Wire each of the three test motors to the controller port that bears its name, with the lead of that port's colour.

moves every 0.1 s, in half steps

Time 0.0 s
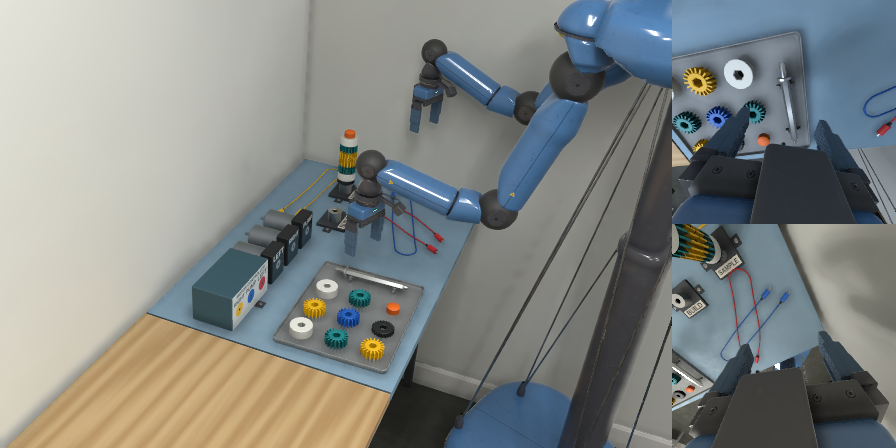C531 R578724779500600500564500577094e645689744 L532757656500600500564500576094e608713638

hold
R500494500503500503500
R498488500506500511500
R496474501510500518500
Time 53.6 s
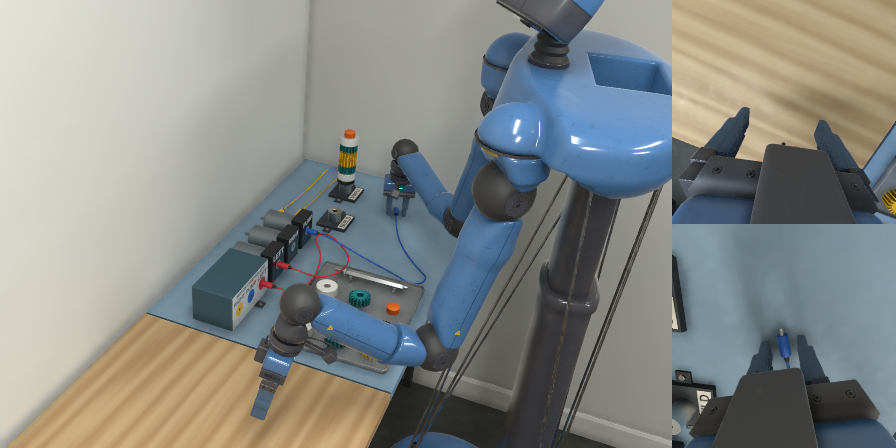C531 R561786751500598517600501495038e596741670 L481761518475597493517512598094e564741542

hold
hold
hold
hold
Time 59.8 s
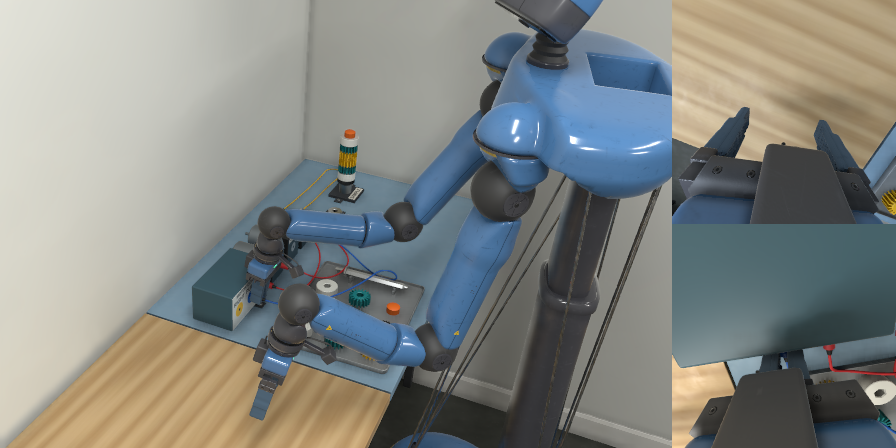C531 R468777619485599506536500593014e553726638 L481761518475597493517512598094e564741542

hold
L502498499
R502498501500500500524
R502498501
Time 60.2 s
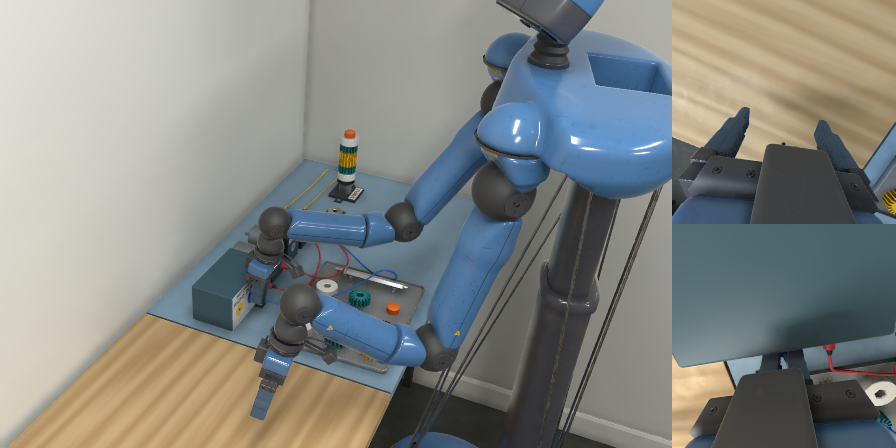C531 R468777619484599506536500593014e554726638 L481761518475597493517512598094e564741542

R500498500
hold
hold
hold
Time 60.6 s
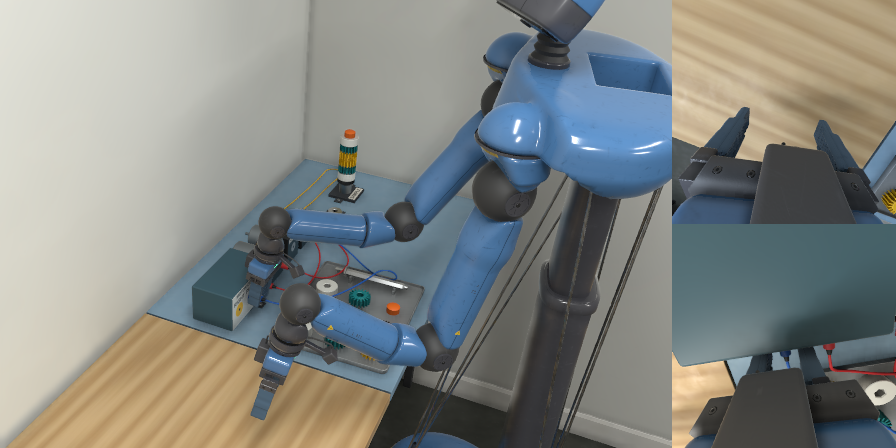C531 R468776619484599506536500593038e553726638 L481761518475597493517512598094e564741542

hold
hold
hold
R506474500
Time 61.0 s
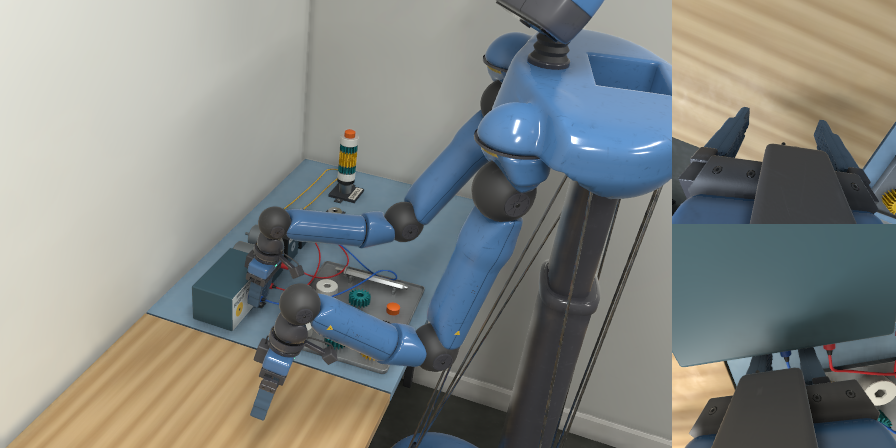C531 R468776619484599506536500593038e553726638 L481761518475597493517512598094e564741542

R512448502500498500500
R517428514501486498500
R517420532499474498500
R515442565499468497500
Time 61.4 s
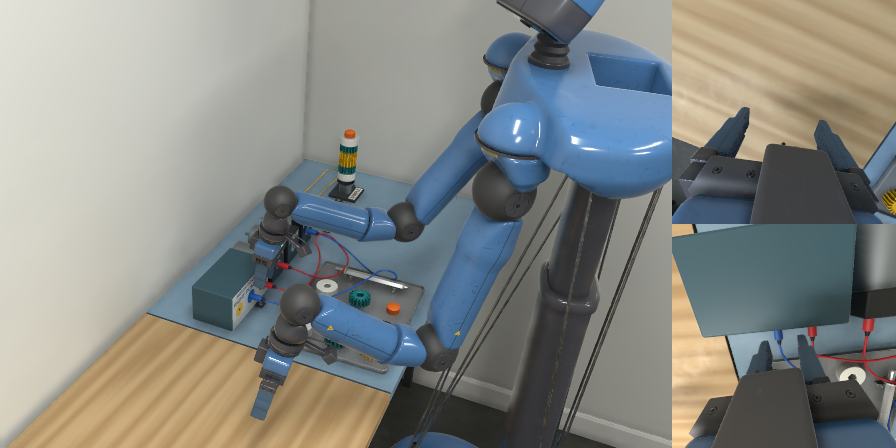C531 R471762622484599504526500597038e554727640 L481761518475597493517512598094e564741542

R514472592499466496500
R514488605501464496500
R513492607501464498500
R514498605500466500500
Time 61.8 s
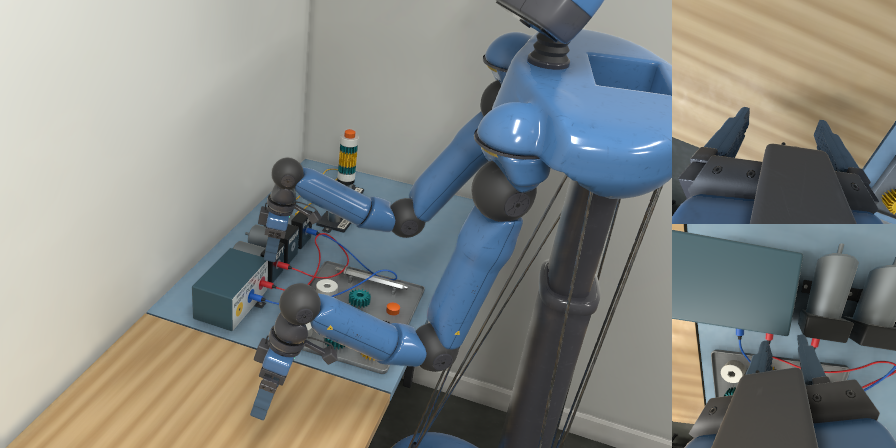C531 R474758644485599500499500600038e556729649 L481761518475597493517512598094e564741542

R512498604501466502500
R512500602504464501500
R512500604506464502500
R512500604506466500500
